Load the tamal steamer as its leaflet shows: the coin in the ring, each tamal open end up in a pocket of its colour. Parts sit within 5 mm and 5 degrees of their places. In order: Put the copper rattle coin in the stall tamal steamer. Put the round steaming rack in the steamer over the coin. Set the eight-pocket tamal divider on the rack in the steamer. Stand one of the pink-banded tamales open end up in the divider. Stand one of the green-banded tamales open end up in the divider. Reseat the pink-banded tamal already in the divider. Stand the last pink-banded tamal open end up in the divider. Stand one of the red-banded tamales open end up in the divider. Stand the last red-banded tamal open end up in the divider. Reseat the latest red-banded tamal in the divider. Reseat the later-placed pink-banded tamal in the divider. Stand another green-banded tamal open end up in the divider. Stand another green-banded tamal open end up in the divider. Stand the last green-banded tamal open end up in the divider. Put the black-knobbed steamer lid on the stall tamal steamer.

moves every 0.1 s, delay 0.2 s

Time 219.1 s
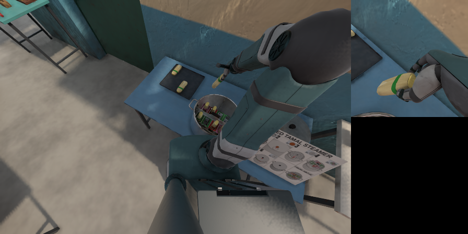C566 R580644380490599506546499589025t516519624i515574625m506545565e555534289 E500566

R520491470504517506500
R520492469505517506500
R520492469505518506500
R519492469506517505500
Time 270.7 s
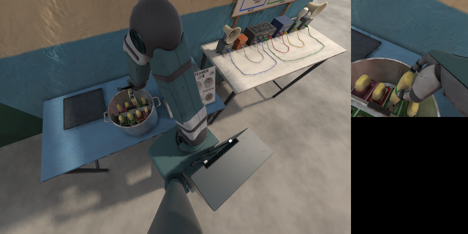C566 R431661362465593485471505596025t515519624i515573625m506545565e495538309 E464566

R503490499498513515500
R502489499498512515500
R502489499499511515500
R502490499500509515500
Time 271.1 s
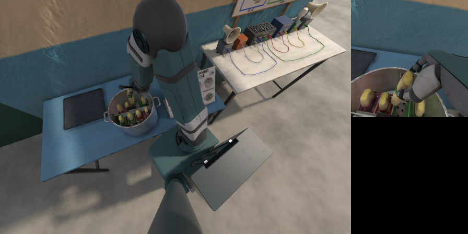C566 R431656362446583490488505599025t515519624i515573625m506545565e497537308 E464566

R502492499500507513500
R500499500500501502500
R498507501500494490500
R497511501500490484500
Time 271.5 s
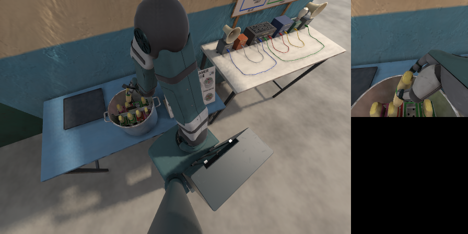C566 R431652362429570497501505600025t516519624i515573625m506545565e497536307 E464566

R498511501501489484500
R498510501502488485500
R498509501502487485500
R498508500502487486500
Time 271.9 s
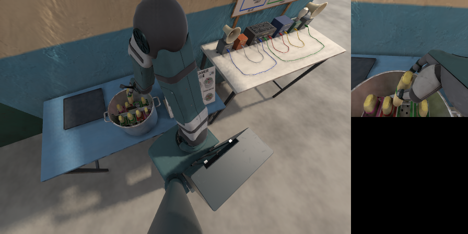C566 R431655362441580491492505600025t516519624i515573625m506545565e497537308 E464566

R498508500503487488500
R499507500503489490500
R499505500502492493500
R500502500501495496500
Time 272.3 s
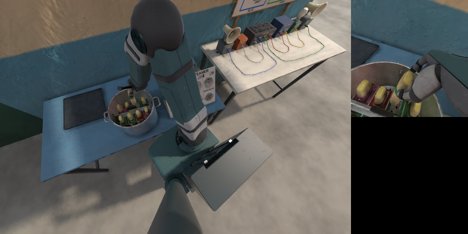C566 R431660362463592485473505596025t516519624i515573625m506545565e495538309 E464566

R500500500
hold
hold
R501504500
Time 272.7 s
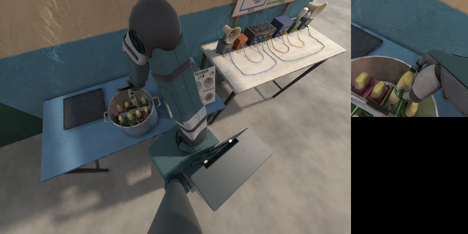C566 R431662362471594484466505594025t516519624i515573625m506545565e494538310 E464566

R502509499
R503511499t500506499
R503511499
R502514499
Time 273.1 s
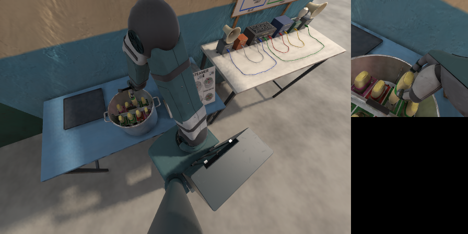C566 R431664362471594484466505594025t516519624i515573625m506545565e493539311 E464566

R502517499
R501519500
R501520499
R501520499
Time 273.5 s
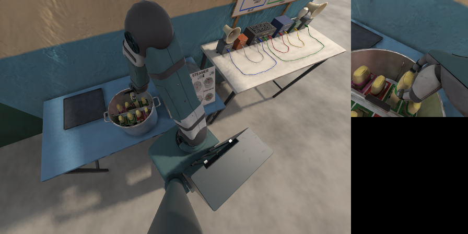C566 R432669362471594484466505594025t516519624i515573625m506545565e489542315 E464566

R501520499
R501519500
R501517499
R501514499
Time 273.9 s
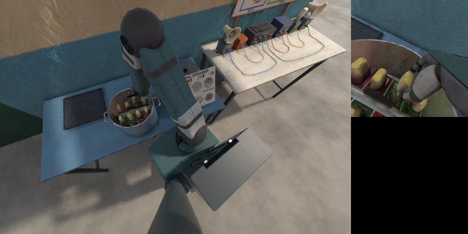C566 R432678361471594484466505594025t516519624i515573625m506545565e484547320 E464566

R500511500
R500506500
hold
hold
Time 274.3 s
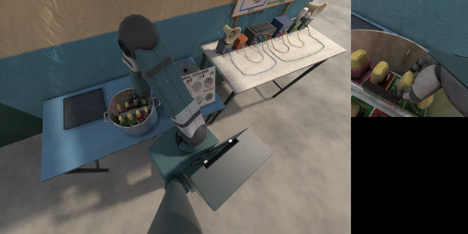C566 R432685361471594484466505594025t516519624i515573625m506545565e480551324 E464566

R500501501t500503500i500497500
R500501502500501500500t501500500i500499500
Rt500498500i500502500
R500500501t500497500i500503500
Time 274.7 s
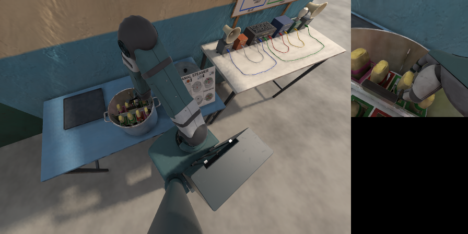C566 R432685361470594484466505594026t516518624i515573625m506545565e480552324 E464566

hold
hold
hold
R499488501
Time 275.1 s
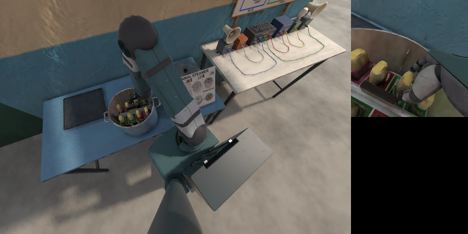C566 R432685361470594484467505594030t516515624i515576625m506545565e480552324 E464566

R499477502
R500470501
R500468501
R499463501t499501500i500501500m500499503
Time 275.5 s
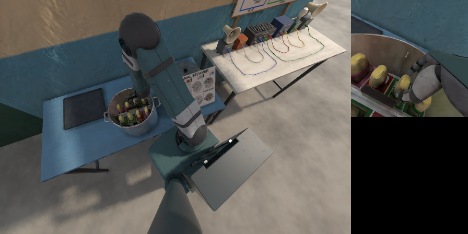C566 R432682362470594484467505594031t516515624i515576625m506545565e483549321 E464566

R499459501m500499505
R500462500i500501500m500500506
R500471499i500501500m500500505
R499484500
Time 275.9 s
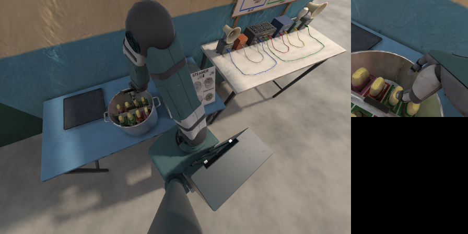C566 R432668362470594485467505594030t516515624i515577625m506544567e492540312 E464566

Rm500500502
R500500500
hold
hold
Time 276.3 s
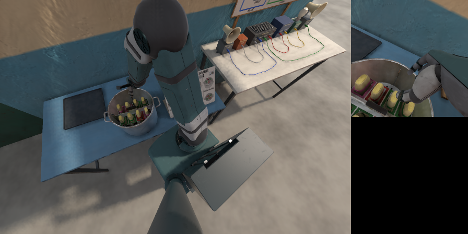C566 R432657362470594484467505594030t515516624i515578625m506544573e497537307 E464566

Rt500497501i501505501m500500505
Rt500488502i502514502m499502521
Rt500481501i504518501m498523542
Rt500478498i505521498m498555543
Rt500484497i504514497m499552527
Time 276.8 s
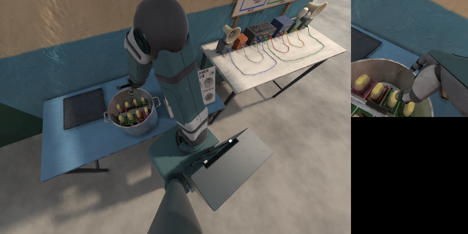C566 R432658362470594484467505594038t515511625i516585627m506543582e497537307 E464566

Rm500536508
Rm500517500
Rm500508499
R501500502t500505501i500492501m500495499
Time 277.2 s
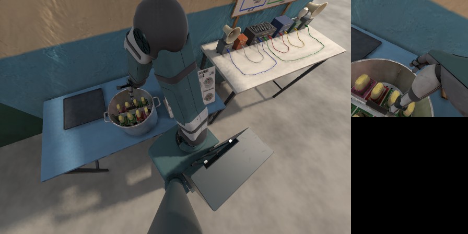C566 R432658362470594484467505594095t515490624i521605624m504595626e497537307 E464566

R509503511501500497500t500511501i500485501m500489499
R519506522502500495500t500515501i500486501m500488500
R528509533503500493500t500513500i500489500m500488500
R533511539503499491500t500511500i500496500m500494500
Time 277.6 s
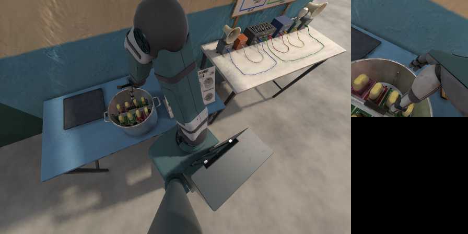C566 R433658364472595485467505594089t515494624i521596626m504599625e497537308 E464566

R535512541504499490500t500506500i500497500m500495500
R536512542504498491500m500499500
R537512542504498491500t500510500i500493500m500496500
R538512542505497491500t500504500i500498500m500499500
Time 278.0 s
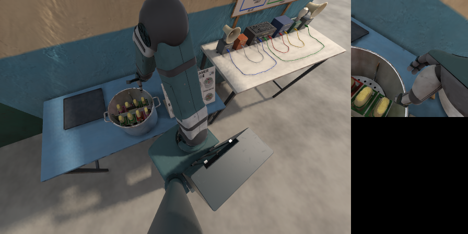C566 R444662376482598488467505594065t515507624i521587626m504589625e498539316 E464566

R538512542505496491500t501512499i500493500m500495500
R537512541505496491500t500495500i500502500m500499500
R537512541505496491500
R537512541505495491500
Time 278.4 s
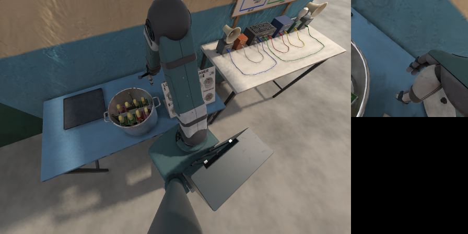C566 R461668396496600494463504593053t515516624i521582626m504585625e500544326 E464566

R537512541505495491500
R537513541505495491500
R537513541505495491500
R537512540506495491500
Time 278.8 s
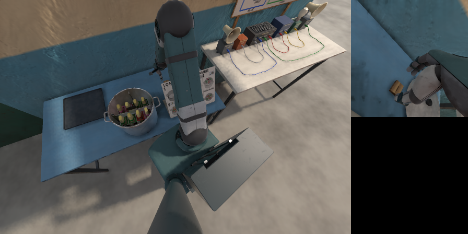C566 R476673413510600501457503590060t515510624i521584626m504585625e503550336 E464566

R537512540506496492500
R537512540506496492500
R536513540506496492500
R536514540507496492500
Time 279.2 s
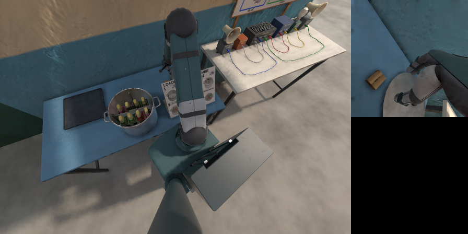C566 R491678430522597509452503587060t515509624i521584626m504585625e508558346 E464566

R535515539507496492500
R535517538506496492500
R534519537506497492500
R531522535506497493500
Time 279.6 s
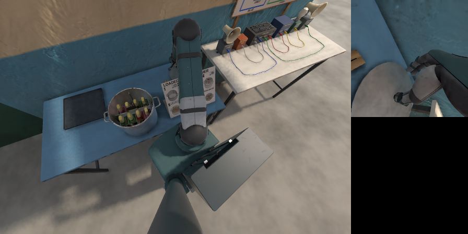C566 R504683445531594517448502585060t515509624i521584626m504585625e514569355 E464566

R523523526505498495500
R514521516504499497500
R506512507
R502504502
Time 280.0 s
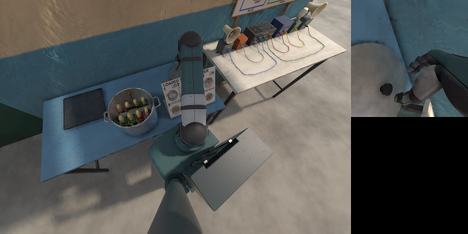C566 R519693461540588526444501583060t515509624i521584626m504585625e518583362 E464566

hold
hold
R503511502
R507522505501501499500
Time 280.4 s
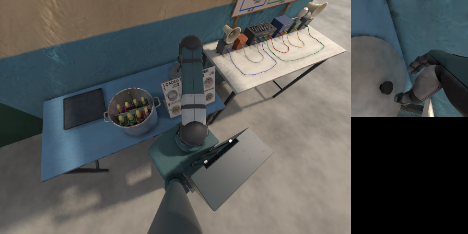C566 R521696463541587528444500583060t515509624i521584626m504585625e519586364 E464566

R509528506
R509526506
R507522504500501500500
R506519504
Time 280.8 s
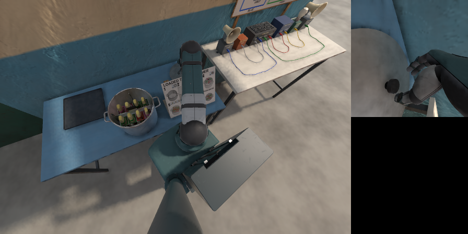C566 R523705465542586528444500583060t515509624i521584626m504585625e520593366 E464566

R505518504501501500500
R505516503
R503509502
R501503501
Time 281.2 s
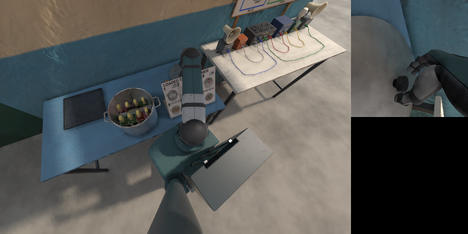C566 R526712466542586527445500584060t515509624i521584626m504585625e522602368 E464566

hold
hold
Rt500505500i500496500m500495500
hold
Rt500505500i500496500m500495500
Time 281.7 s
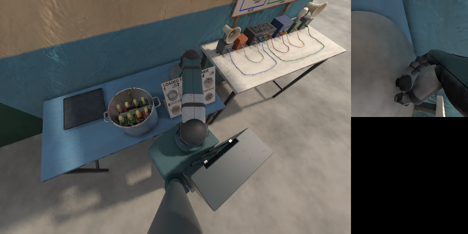C566 R527714467542586528446500584060t515509624i521584626m504585625e522604368 E464566

Rt500504500i500495500m500495500
Rt500504500i500495500m500495500
Rt500504500i500495500m500495500
Rt500504500i500494500m500495500
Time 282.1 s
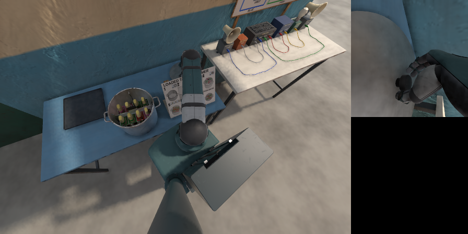C566 R527714467542586528446500584049t515515625i521579626m504578625e522604368 E464566

Rt500504500i500494500m500495500
Rt500504500i500494500m500495500
Rt500499500i500494500m500495500
Ri500494500m500495500
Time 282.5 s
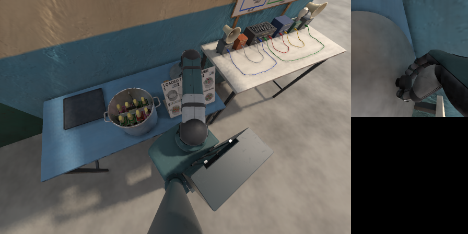C566 R527714467542586528446500584038t515519625i521572626m504572625e522604368 E464566

Ri500499499m500495500
Rm500495500
Rt500502500i500498500m499500500
Rt500511499i500492499m500498499
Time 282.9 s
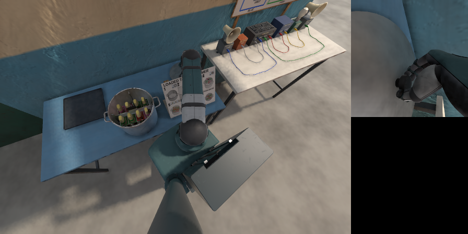C566 R527714467542586528446500584034t515518625i521568626m504566625e522604368 E464566

Rt501520496i500486497m500495498
Rt502522495i500485496m501493497
Rt501517496i499488496m500495497
Rm500495498
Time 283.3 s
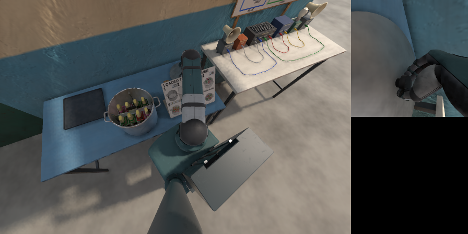C566 R527714467542586528446500584030t515520624i521566625m504565625e522604368 E464566

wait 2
R501493500499501501500
R501486500
R500475501t502518496i500487496
R500465500t501520495i500486496m501494498
R500455500t502523494i499484495
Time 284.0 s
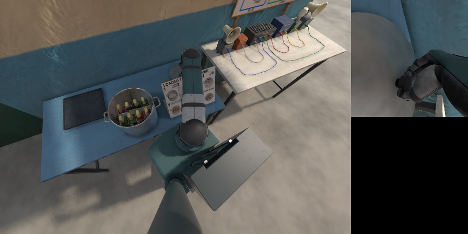C566 R527712467542587527446500584030t515520624i521566625m504565625e522602367 E464566

R500447500t501524494m500493498
R500443500m500493497
R500442500t501523494
R498442499
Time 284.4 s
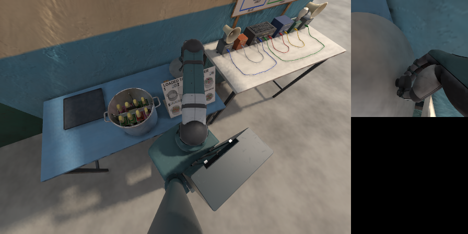C566 R527695467542587527446500584030t516521624i521566625m504565625e522589364 E464566

R495443497499499500500
R489444493499498500500
R482446490500497500500
R474452486500496500500
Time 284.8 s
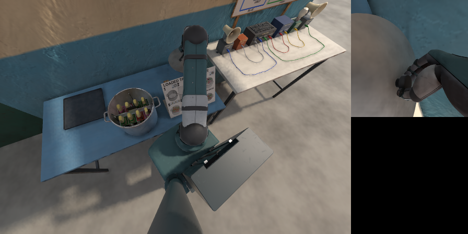C566 R525672466542587527446500584030t516521624i521566625m504564625e521573358 E464566

R468458482500495500500
R461466479500493500500
R456473477499492500500
R453480475499492500500
